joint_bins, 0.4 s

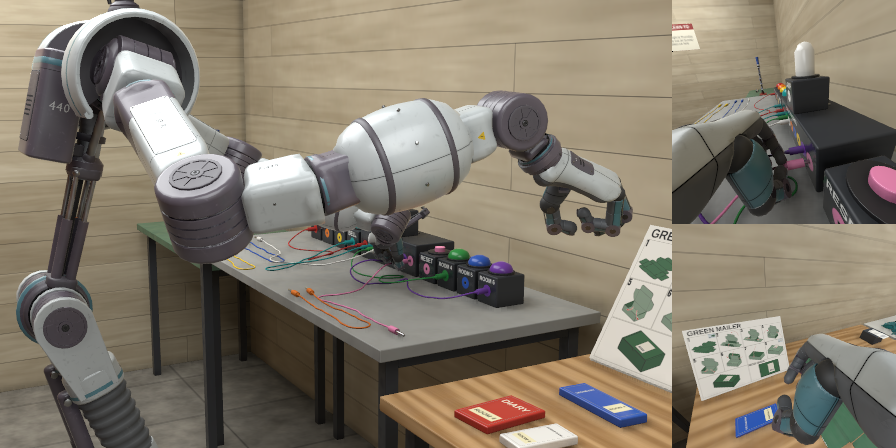R joints -5 66 36 93 70 -61 38, 581 -755 302, 31 36 -88, 76 -65 0, 10, tips 24 37 133, 26 80 135, 9 54 92. L joints 73 22 -85 70 17 -102 153, 829 221 33, 45 23 -86, 7 -97 -22, 0, tips 22 -47 132, 28 -67 136, 9 -54 91. Torso joints 539. Base. Camera -358 -1733 553, 45 88 -17, 89 -46 -1

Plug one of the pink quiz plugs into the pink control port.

128 128 129 128 128 128 128 21 128 128 128 128 128 128 128 128 128 129 125 129 120 127 132 125 0 128 127 127 128 129 128 128 128 126 128 128 128 128
